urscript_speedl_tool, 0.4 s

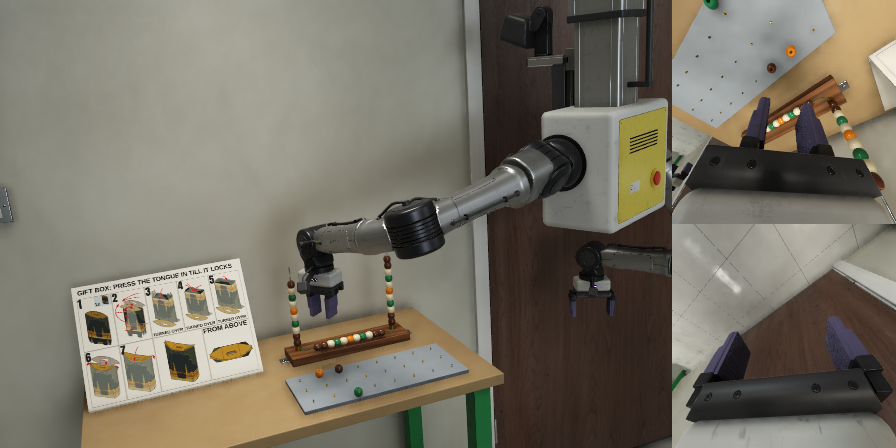R 692 782 1822, 0 100 0, -99 0 14, 94. L -82 573 1472, 0 100 0, -86 0 51, 34. Base. Camera 1503, -2 24 97, 100 9 0

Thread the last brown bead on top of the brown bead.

speedl(in_tool([0.000, 0.000, 0.000, 0.00, 0.00, 0.00]), a=5) # right
rq_move(0) # right
speedl(in_tool([-0.004, -0.052, 0.188, 0.00, 0.00, 0.00]), a=5) # left
rq_move(163) # left
set_base([0.000, 0.000, 0.000])
